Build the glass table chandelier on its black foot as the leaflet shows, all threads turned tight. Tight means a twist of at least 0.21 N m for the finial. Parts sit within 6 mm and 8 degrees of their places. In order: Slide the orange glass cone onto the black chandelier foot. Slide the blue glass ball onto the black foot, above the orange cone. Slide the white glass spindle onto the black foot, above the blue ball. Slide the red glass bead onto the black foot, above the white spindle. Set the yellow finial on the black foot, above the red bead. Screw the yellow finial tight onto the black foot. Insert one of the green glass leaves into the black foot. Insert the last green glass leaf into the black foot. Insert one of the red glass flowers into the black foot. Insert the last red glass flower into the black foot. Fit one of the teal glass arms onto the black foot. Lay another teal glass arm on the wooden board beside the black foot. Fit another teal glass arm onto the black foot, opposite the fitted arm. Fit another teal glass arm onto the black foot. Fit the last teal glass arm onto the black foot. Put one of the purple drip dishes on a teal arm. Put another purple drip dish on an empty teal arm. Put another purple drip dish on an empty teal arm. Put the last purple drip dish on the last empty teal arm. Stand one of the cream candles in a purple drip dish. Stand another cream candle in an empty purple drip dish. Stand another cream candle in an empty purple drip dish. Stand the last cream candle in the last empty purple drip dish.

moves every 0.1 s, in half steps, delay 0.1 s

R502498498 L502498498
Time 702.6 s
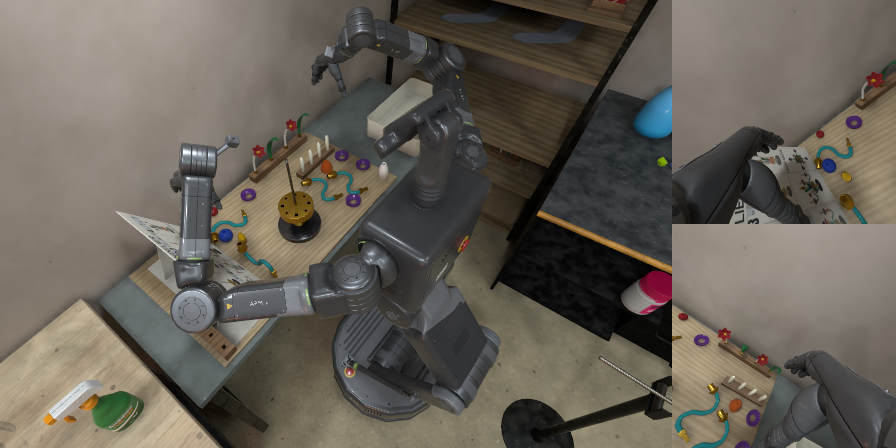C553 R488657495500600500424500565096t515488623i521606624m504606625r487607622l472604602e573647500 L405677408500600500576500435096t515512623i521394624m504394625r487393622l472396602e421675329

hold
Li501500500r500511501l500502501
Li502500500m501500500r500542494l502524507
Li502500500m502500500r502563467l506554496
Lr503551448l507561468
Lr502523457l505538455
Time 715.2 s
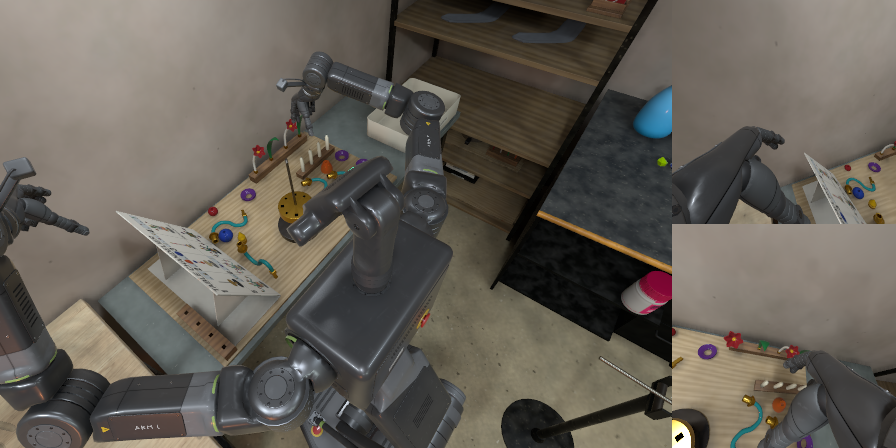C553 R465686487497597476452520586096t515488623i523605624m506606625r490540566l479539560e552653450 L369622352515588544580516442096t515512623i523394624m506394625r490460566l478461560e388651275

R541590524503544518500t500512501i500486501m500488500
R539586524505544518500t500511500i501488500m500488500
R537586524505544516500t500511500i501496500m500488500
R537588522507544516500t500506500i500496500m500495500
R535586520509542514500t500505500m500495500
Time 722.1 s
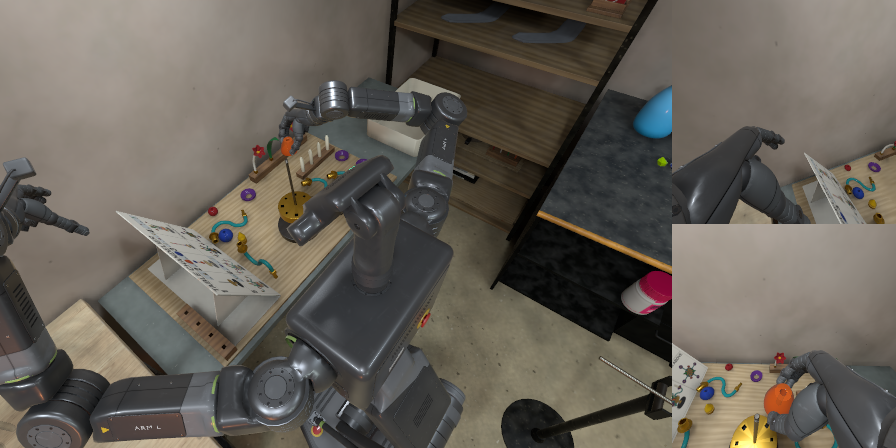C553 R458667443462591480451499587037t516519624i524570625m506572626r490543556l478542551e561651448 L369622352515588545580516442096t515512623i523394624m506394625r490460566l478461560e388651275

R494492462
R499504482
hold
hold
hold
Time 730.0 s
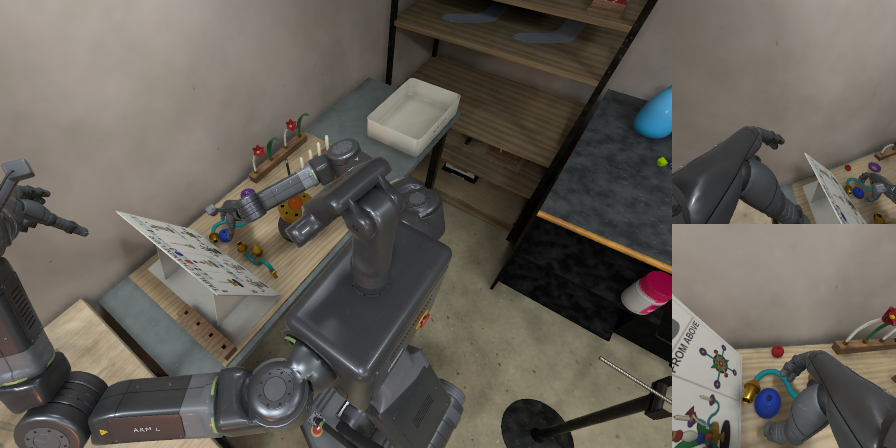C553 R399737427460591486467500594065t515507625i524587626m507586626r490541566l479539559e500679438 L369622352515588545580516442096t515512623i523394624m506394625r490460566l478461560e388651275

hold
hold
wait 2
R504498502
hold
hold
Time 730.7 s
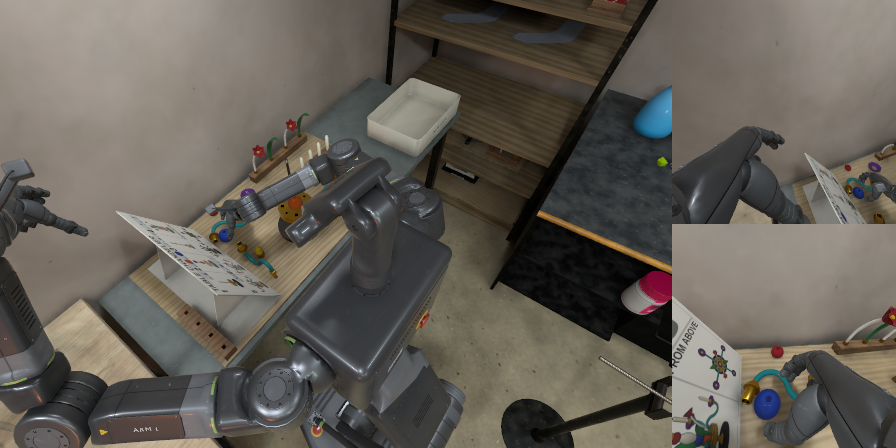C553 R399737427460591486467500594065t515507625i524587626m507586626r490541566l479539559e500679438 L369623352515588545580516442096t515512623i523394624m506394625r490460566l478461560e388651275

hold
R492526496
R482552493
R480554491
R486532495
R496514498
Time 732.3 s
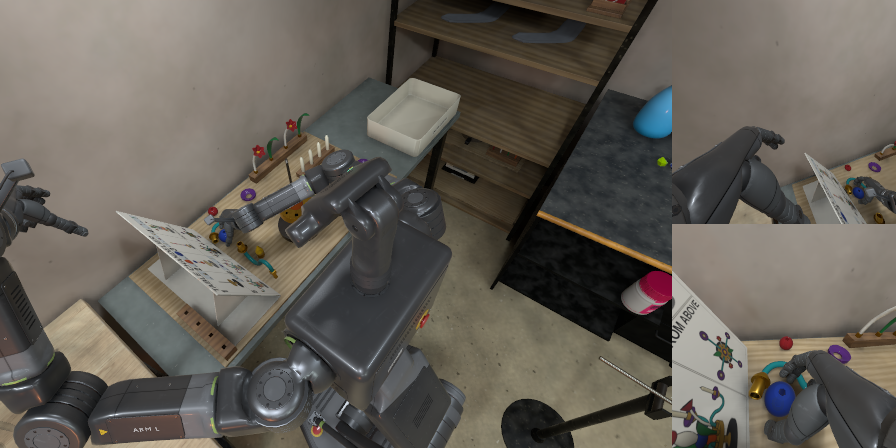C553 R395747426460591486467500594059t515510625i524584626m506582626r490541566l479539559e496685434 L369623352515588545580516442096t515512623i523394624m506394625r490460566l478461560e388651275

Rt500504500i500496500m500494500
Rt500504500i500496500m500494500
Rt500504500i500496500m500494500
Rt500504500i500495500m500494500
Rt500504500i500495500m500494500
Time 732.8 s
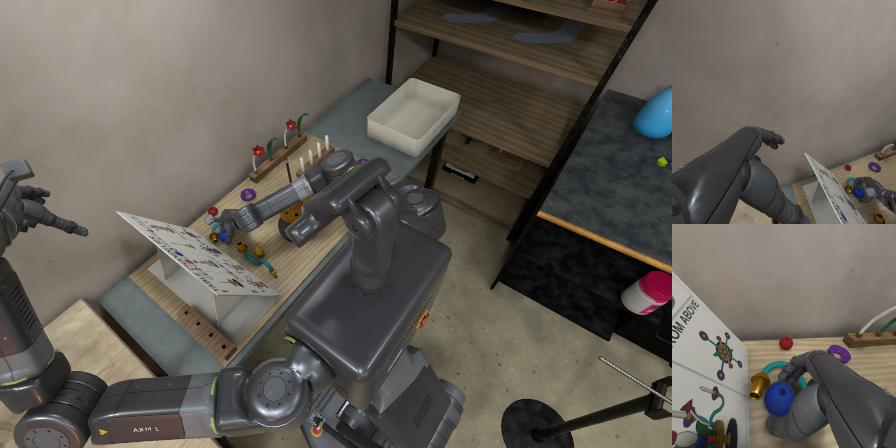C553 R395747426460591486467500594046t515515625i524578626m506573626r490541566l479539559e496685434 L369623352515588545580516442096t515512623i523394624m506394625r490460566l478461560e388651275

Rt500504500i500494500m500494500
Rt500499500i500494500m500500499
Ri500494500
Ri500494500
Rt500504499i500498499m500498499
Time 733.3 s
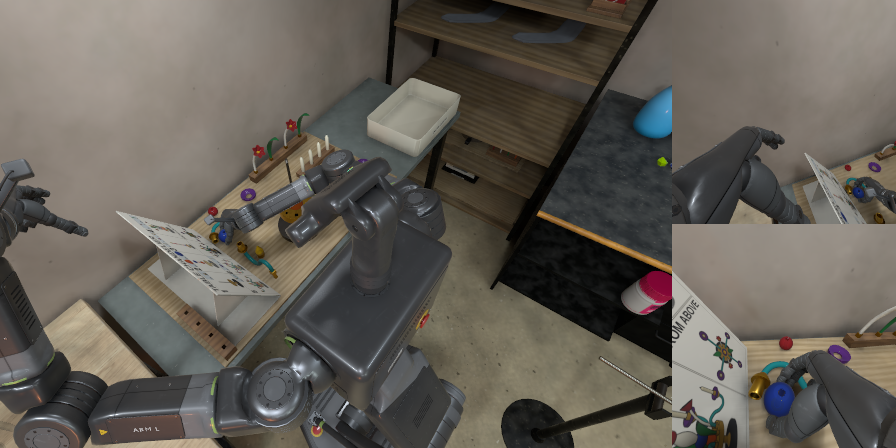C553 R395747426460591486467500594043t515514625i524570626m506572625r490541566l479539559e496685434 L369623352515588545580516442096t515512623i523394624m506394625r490460566l478461560e388651275

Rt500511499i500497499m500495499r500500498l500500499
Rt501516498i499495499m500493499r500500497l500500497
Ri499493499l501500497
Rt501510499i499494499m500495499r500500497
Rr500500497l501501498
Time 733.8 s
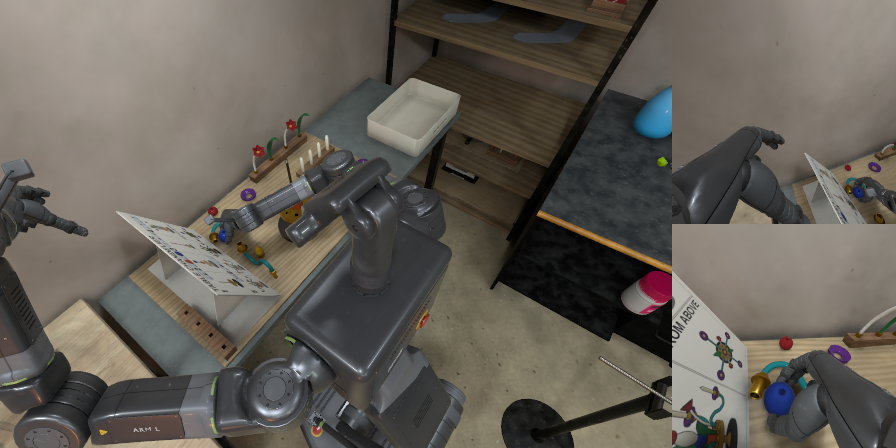C553 R395747426460591486467500594039t515516624i524570626m506570625r490541562l479540555e496685434 L369623352515588545580516442096t515512623i523394624m506394625r490460566l478461560e388651275

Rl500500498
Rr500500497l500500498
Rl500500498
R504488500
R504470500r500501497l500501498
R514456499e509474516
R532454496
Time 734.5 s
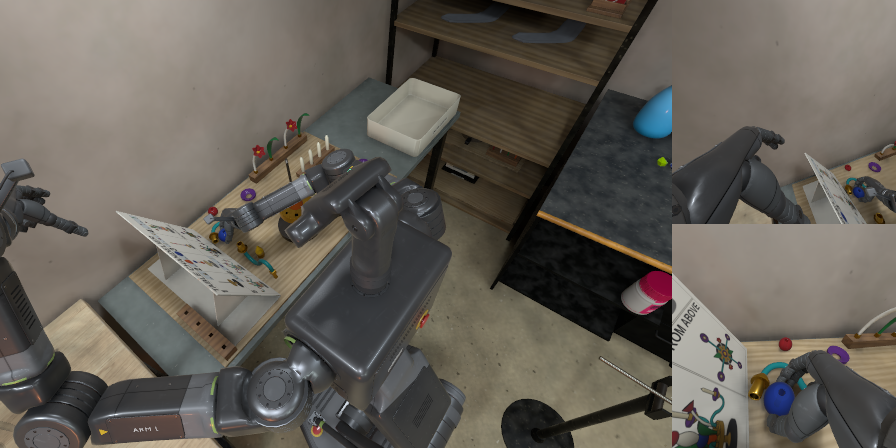C553 R396743426460591486467500594039t515516625i524570626m506570625r490541558l478540553e497682435 L369623352515588545580516442096t515512623i523394624m506394625r490460566l478461560e388651275

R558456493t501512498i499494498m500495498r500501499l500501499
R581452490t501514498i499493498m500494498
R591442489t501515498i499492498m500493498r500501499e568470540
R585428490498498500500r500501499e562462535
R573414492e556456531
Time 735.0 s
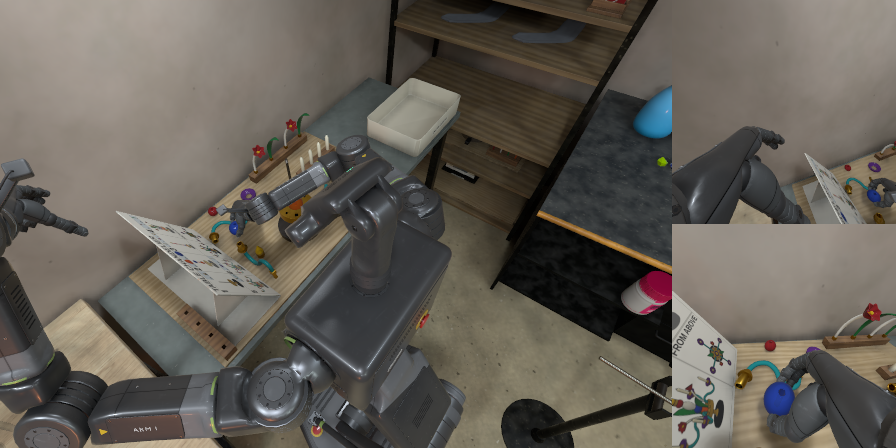C553 R413731423460590486467499594039t515516624i524570625m506570625r490542556l478542551e512675444 L369622352515588545580516442096t515512623i523394624m506394625r490460566l478461560e388650275

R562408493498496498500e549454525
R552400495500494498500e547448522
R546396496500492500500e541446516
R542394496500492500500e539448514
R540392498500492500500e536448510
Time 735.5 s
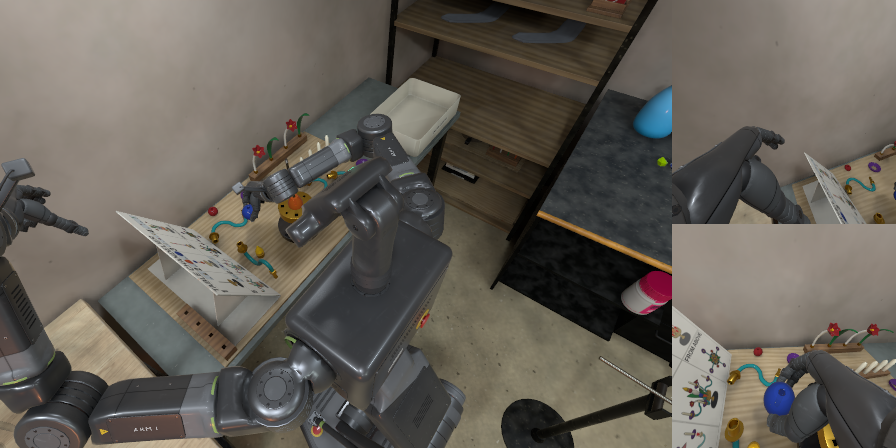C553 R427706422460590484462500593039t515516625i524570625m506570625r490543556l478542551e523663450 L369623352515588545580516442096t515512623i523394624m506394625r490460566l478461560e388650275

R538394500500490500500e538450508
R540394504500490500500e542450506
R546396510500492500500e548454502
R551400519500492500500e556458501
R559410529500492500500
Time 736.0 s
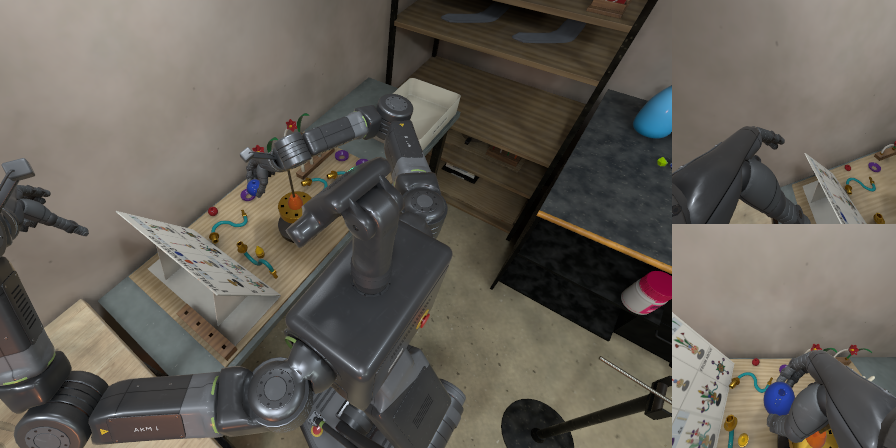C553 R438680423462591481456500590039t515516625i524570625m506570625r490543556l478542551e535651451 L369622352515588545580516442096t515512623i523394624m506394625r490460566l478461560e388650275

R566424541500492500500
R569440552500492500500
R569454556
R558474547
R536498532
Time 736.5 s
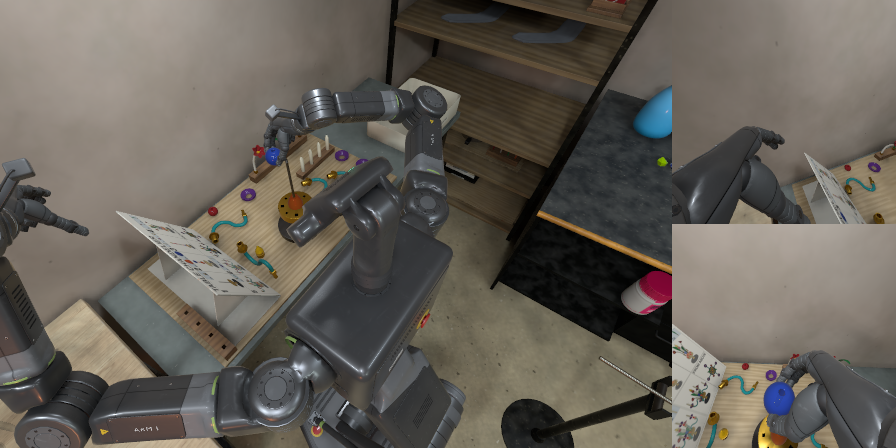C553 R454664435463591479451500587039t515516625i524570625m506570625r490543556l478542551e556649449 L369622352515588545580516442096t515512623i523394624m506394625r490460566l478461560e388651275

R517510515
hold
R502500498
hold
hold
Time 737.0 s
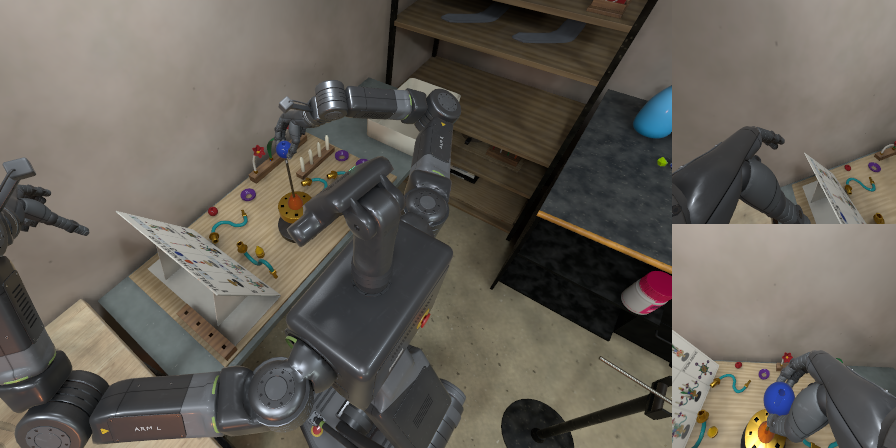C553 R458665438463591479451500587039t515516625i524570625m506570625r490543556l478542551e559650448 L369623352515588545580516442096t515512623i523394624m506394625r490460566l478461560e388651275

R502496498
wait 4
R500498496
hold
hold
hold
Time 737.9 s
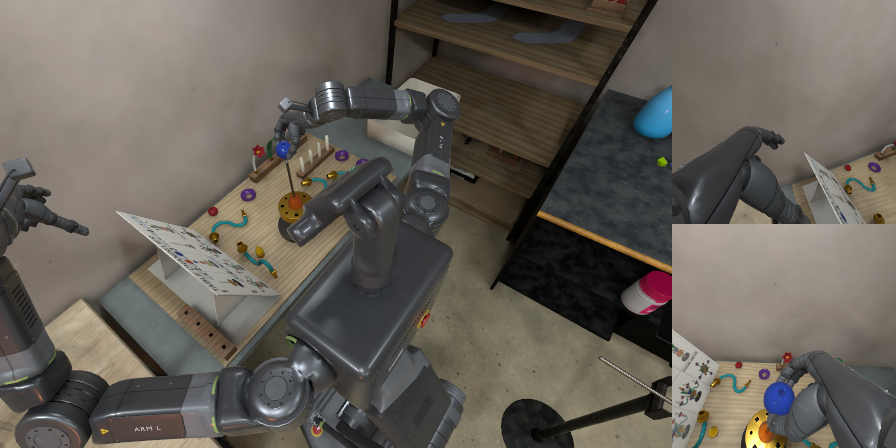C553 R457665438463591479451500587039t515516625i524570625m506570625r490543556l478542551e559650448 L369622352515588545580516442096t515512623i523394624m506394625r490460566l478461560e388651275

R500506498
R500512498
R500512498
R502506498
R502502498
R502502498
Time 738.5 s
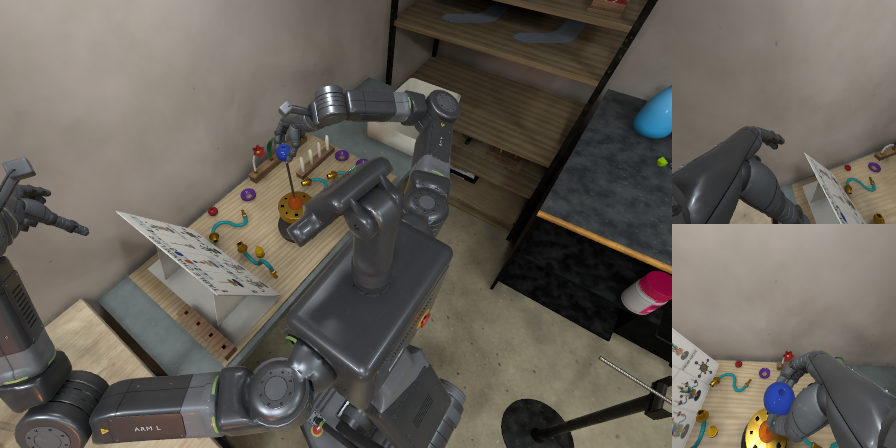C553 R457668438463591479451500587039t515516625i524570625m506570625r490543556l478542551e559651448 L369623352515588545580516442096t515512623i523394624m506394625r490460566l478461560e388651275

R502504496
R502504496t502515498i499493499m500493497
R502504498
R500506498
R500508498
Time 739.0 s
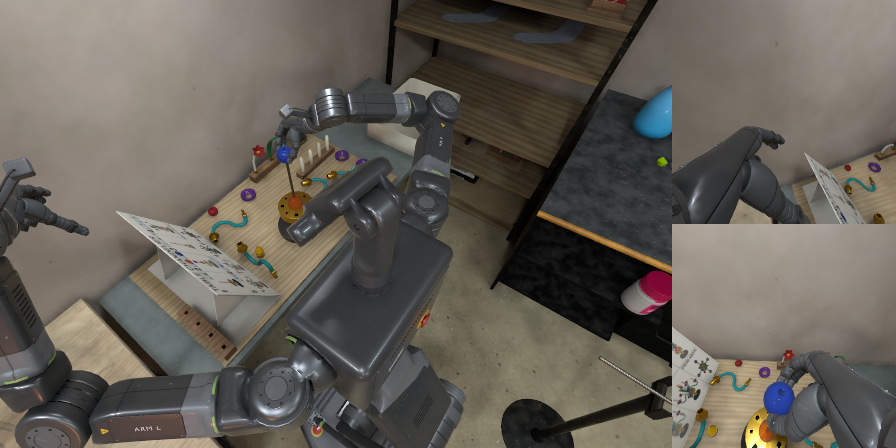C553 R457670438463591479451500587039t516517625i524570626m506570625r490543556l478542551e560652448 L369622352515588545580516442096t515512623i523394624m506394625r490460566l478461560e388651275

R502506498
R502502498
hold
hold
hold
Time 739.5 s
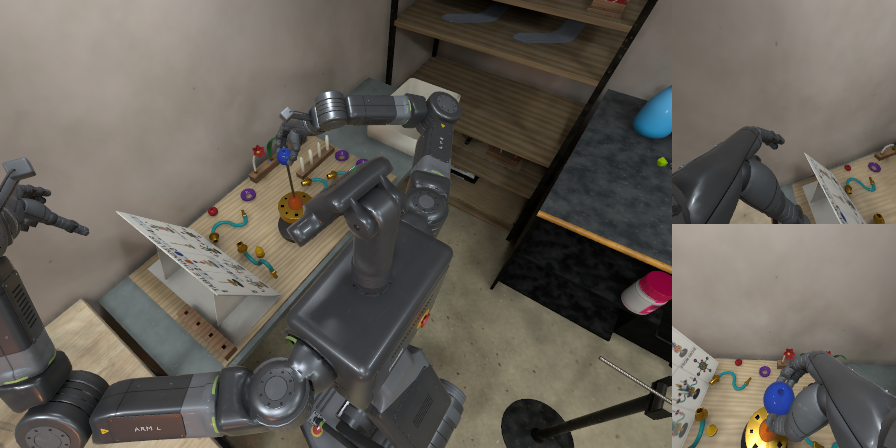C553 R457671438463591479451500587039t516517625i524570626m506570625r490543556l478542551e560652448 L369622352515588545580516442096t515512623i523394624m506394625r490460566l478461560e388651275

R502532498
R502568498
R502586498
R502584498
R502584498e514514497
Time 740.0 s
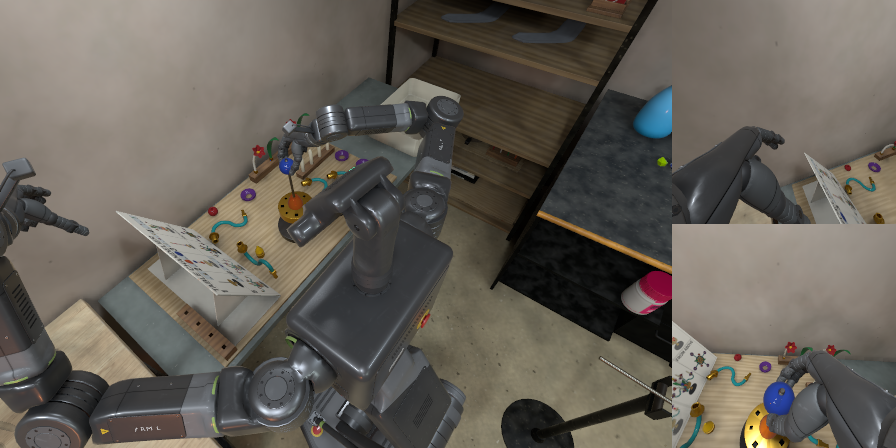C553 R457687438463591479450500587039t516516625i524570626m506570624r490543556l478542551e563657447 L369622352515588545580516442096t515512623i523394624m506394625r490460566l478461560e388651275

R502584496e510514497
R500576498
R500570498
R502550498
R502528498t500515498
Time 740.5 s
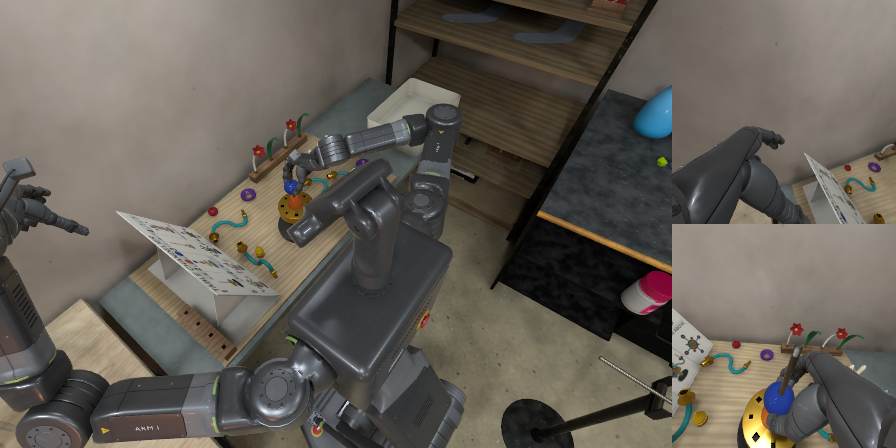C553 R457706438463591479450500587039t516517625i524570626m506570625r490543556l478542551e564661447 L369622352515588545580516442096t515512623i523394624m506394625r490460566l478461560e388651275

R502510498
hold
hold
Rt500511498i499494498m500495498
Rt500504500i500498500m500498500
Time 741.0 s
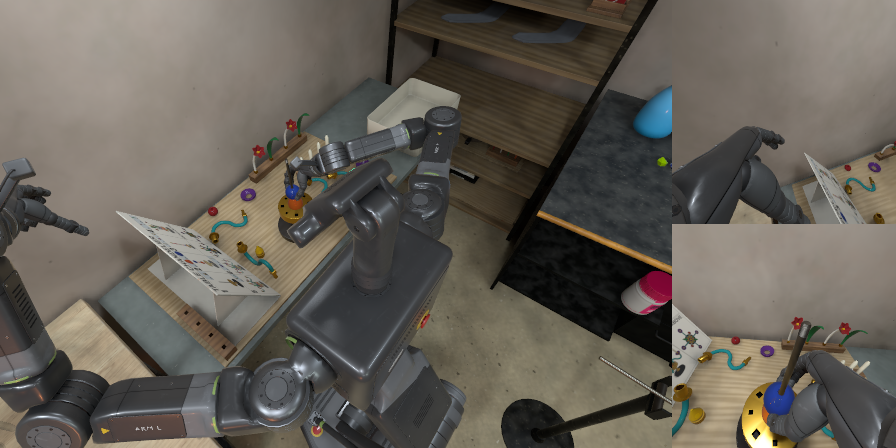C553 R457708438463591479451500587039t515517625i524570626m506570625r490543556l478542551e564662447 L369622352515588545580516442096t515512623i523394624m506394625r490460566l478461560e388651275

R502494498t500499500i500501500m500501500
R502492500t500499500i500502500m500501500
R508480502t501498500i500502500m500502500
R516464505t501498500i500502500m500502500
R528446507t500495500i500507500m500506500r500499501l500499501
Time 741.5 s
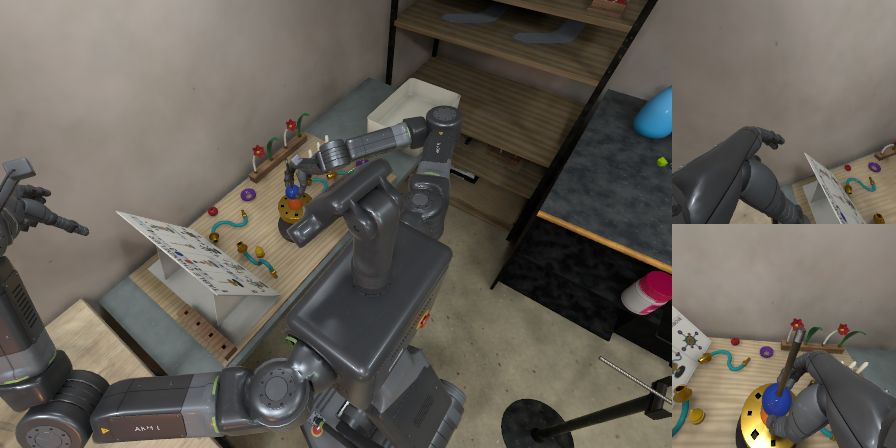C553 R459705439463591479451500587044t515514625i524573626m506573625r490543556l478542551e566661446 L369623352515588545580516442096t515512623i523394624m506394625r490460566l478461560e388651275

R538434508t500492499i500513499m500512500r500497503l500499504
R548436504t500495499r500498506l500499503
R556444503t500498500i500506500r500499504l501499505
R572464510500498500500r500500503l501499504
R587480518500496500500r500500502l501499504
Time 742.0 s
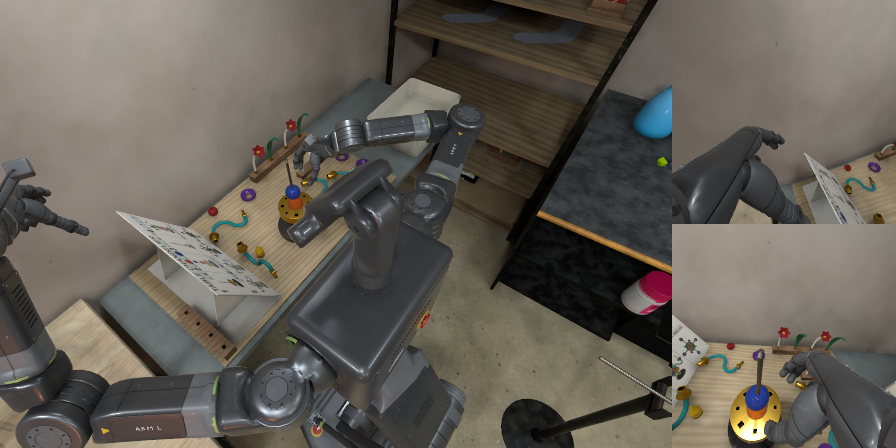C553 R472691441463591479450499587062t515508624i524585625m506584625r490540562l479540557e580657440 L369622352515588545580516442096t515512623i523394624m506394625r490460566l478461560e388651275

R599498527500496500500t500501500r500500502
R600508533500496498500r500500502
R600516537500494498500r500500502l500500501
R598518539500494500500r500500502
R598522539500494500500
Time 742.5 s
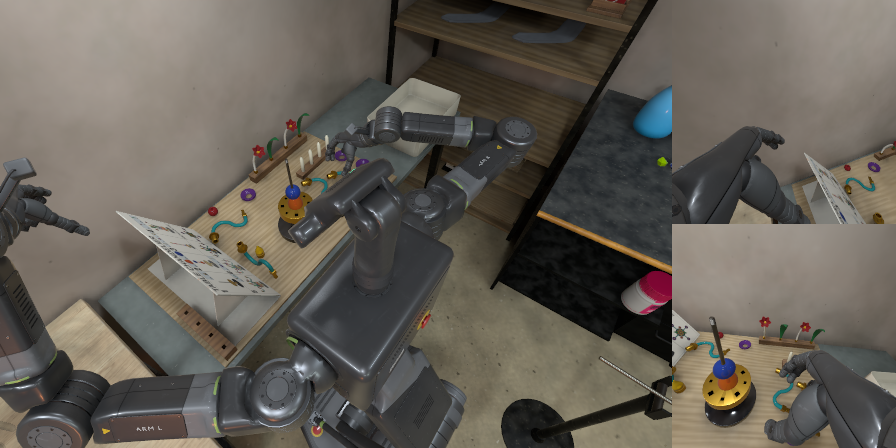C553 R497693450464591478446500584061t515509624i524585626m506584625r490540565l479539559e604654418 L370622352515588545580516442096t515512623i523394624m506394625r490460566l478461560e388651275

R596524539500494500500e550498424
R594528541500494500500e535504438
R592530545500494500500e527508449
R588538551500494498500e518514465
R581542554500494498500e509520482
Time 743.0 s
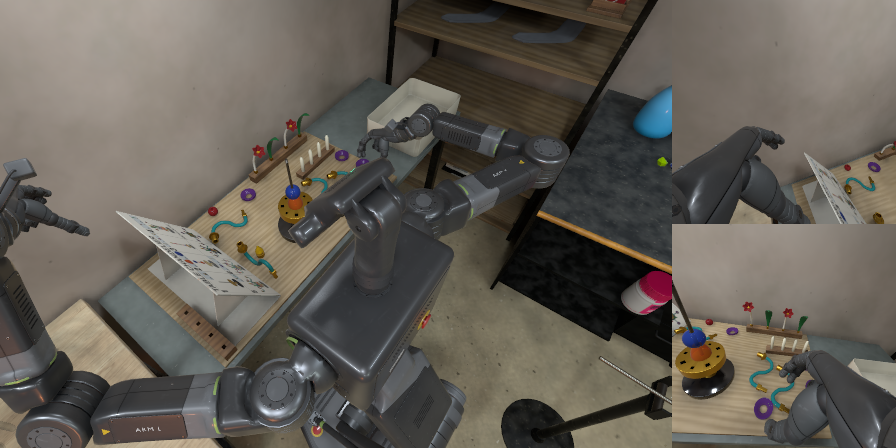C553 R524702463465590475442500582061t515509624i524585626m506584625r490540566l479539560e613655403 L370622352515588545580516442096t515512623i523394624m506394625r490460566l478461560e388651275

R571552560500494498500
R559556565502494500500
R547564568502494498500
R534568572500494498500
R522572575500494498500
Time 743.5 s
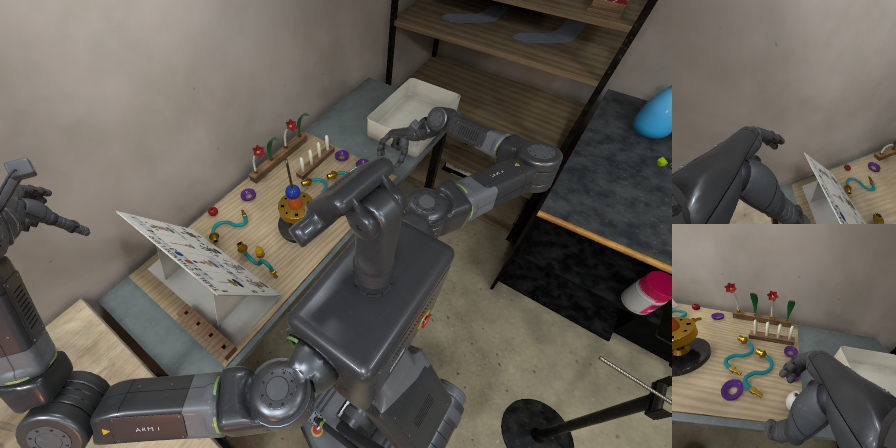C553 R537717478466590473438500579061t515509624i524585626m506584625r490540566l479539560e610660409 L370622352515588545580516442096t515512623i523394624m506394625r490460566l478461560e388651275

R510574575502494498500
R501568566
R493558556
R494532532
R497510510
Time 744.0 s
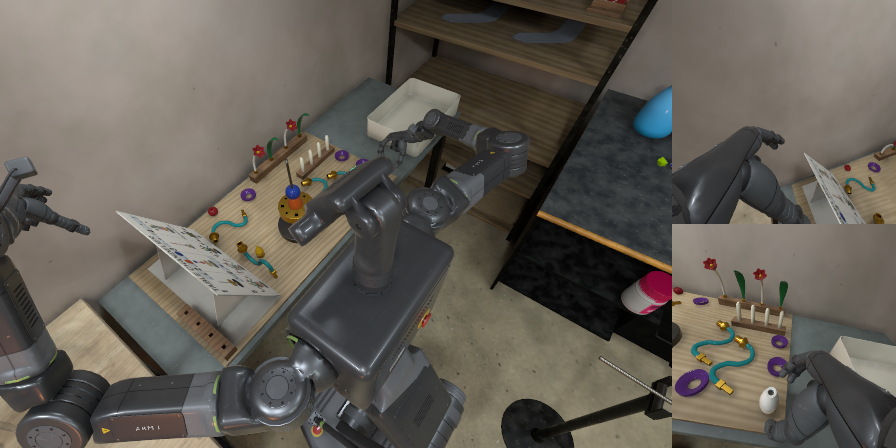C553 R538733494468591473436500577061t515509624i524585626m506584625r490540566l479539560e600663423 L370622352515588544580516442096t515512623i523394624m506394625r490460566l478461560e388651275

R500498498500500500500
hold
hold
hold
hold
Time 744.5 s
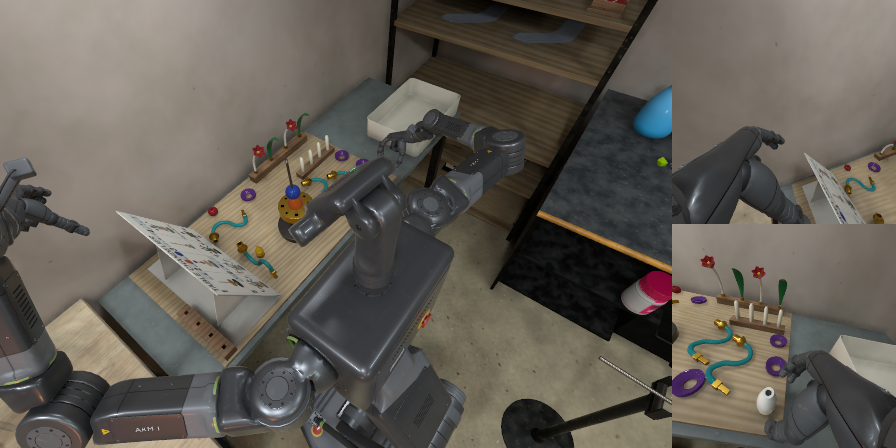C553 R538733494467590473436500577061t515509624i524585626m506584625r490540566l479539560e600663423 L370622352515588545580516442096t515512623i523394624m506394625r490460566l478461560e388651275

hold
hold
R496498498
hold
hold
hold
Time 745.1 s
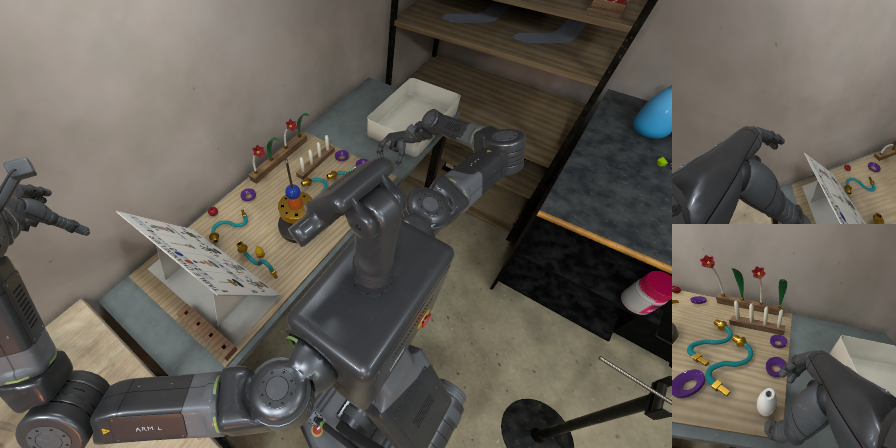C553 R537733494467591473436500577061t515509624i524585626m506584625r490540566l479539560e600663424 L370622352515588545580516442096t515512623i523394624m506394625r490460566l478461560e388651275

R488524491t500504500i500496500m500496500
R479550483502500500500
R479550483t500501500i500501500m500500501
R487534489t500505500i500499500m500498500
R492514494t500501500i500498500m500499500
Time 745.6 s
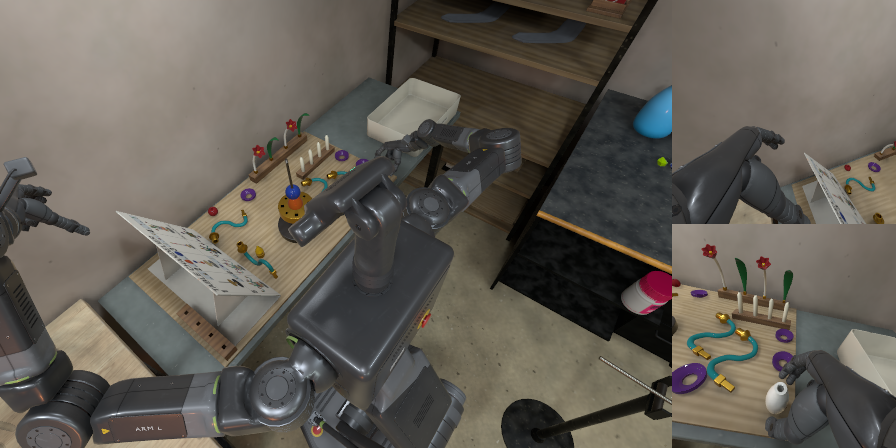C553 R534742491467591473436500577056t515512624i524583626m506582625r490540566l479539560e597663426 L370622352515588544580516442096t515512623i523394624m506394625r490460566l478461560e388651275

Rt500504500m500497500
R500498498t500499500m500499500
Rm500501500
Rm500501500
Rt500505500i500495500m500495500
Rt500505500m500495500
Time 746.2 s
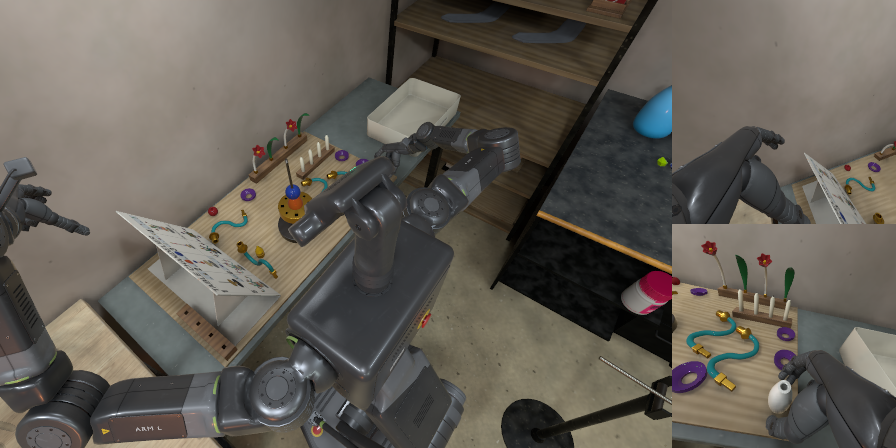C553 R534743491467591473436500577047t515516624i524578626m506578625r490540566l479539560e597663426 L370622352515588545580516442096t515512623i523394624m506394625r490460566l478461560e388651275

Rt500505500i500495500m500495500
Rt500504500i500494500m500495500
Rt500504500i500494500m500495500
Rt500504500i500494500m500495500
Rt500504500i500494500m500495500
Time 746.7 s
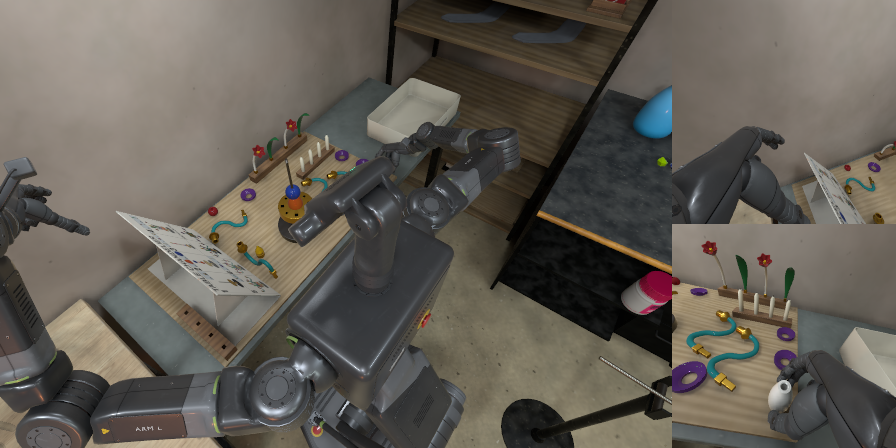C553 R534743491467591473436500577033t515521625i524569626m506570625r490540566l479539560e597663426 L370622352515588545580516442096t515512623i523394624m506394625r490460566l478461560e388651275

Rt500504500i500494500m500495500
Rt500505500i500494500m500495500
Rt500501500i500498500m500499500
Rt500507499i499496499m500498499l500500499
Rt501513497i499494498m500496498r500500497l500500497
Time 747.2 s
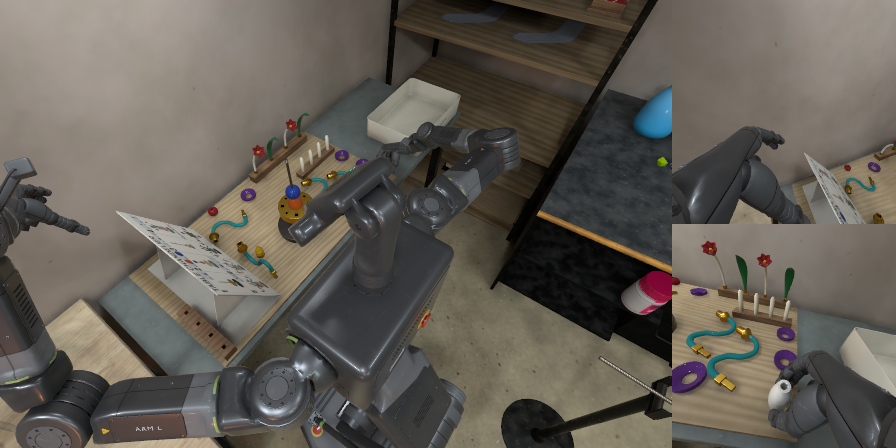C553 R534743491467591473436500577030t515522625i524566626m506567626r490540566l479539559e597663426 L370622352515588545580516442096t515512623i523394624m506394625r490460566l478461560e388651275

Rt501517496i499492497m500494497l501500497
Rt501515496r500500497
Rt501516497i499491498m500492498r500500497l501501498
Rt502515496l501501498
Rr500500497l500500498
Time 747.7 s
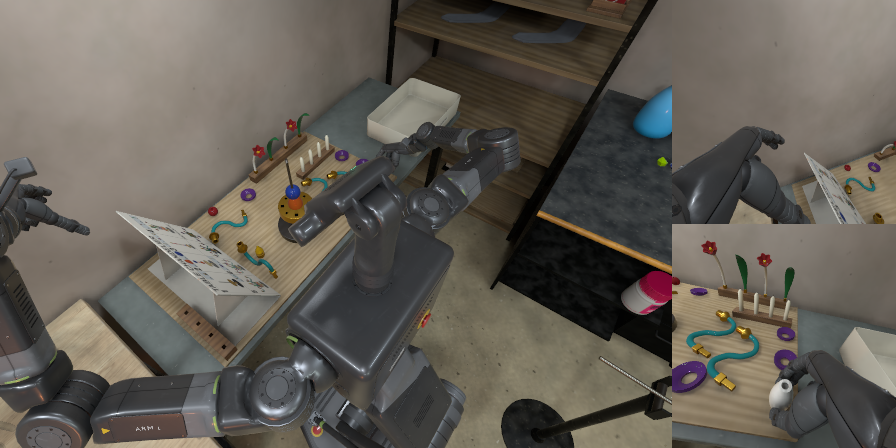C553 R534743491467591473436500577027t515524624i524566626m506567625r490540561l479540555e597663426 L370622352515588545580516442096t515512623i523394624m506394625r490460566l478461560e388651275

Rt502516496r500500497l500500498
hold
R500494498r500501498l500501498
R498476498
R494456496
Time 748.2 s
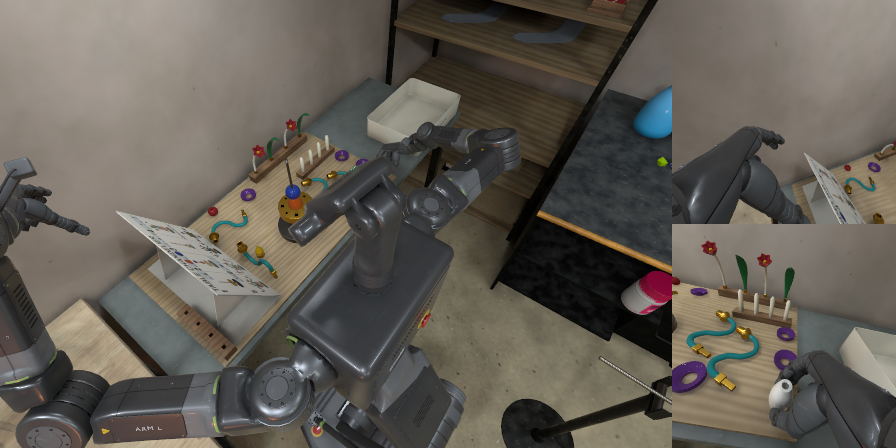C553 R534740491467591473436500577027t515524624i525565626m506567626r491541558l479541552e598663425 L370622352515588544580516442096t515512623i523394624m506394625r490460566l478461560e388651275

R485436485i498491497r499501499l500501499e521498477
R475422477
R462416466
R448416459t503516497r500501499
R436420453
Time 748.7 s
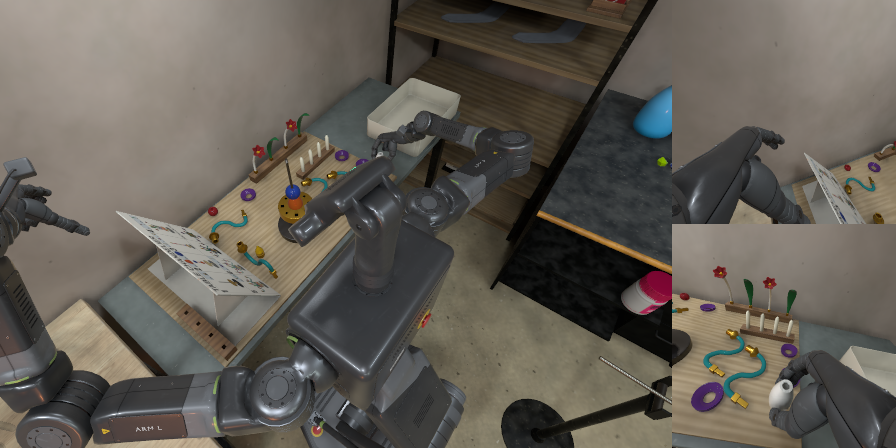C553 R526723485468591474436499577027t515524624i524565626m506566626r490542557l478542552e603661419 L370622352515588545580516442096t515512623i523394624m506394625r490460566l478461560e388651275

R432426452
R428430450498498500500
R426430450498494500500e492498510
R426432450500482500500
R424432450500472502500
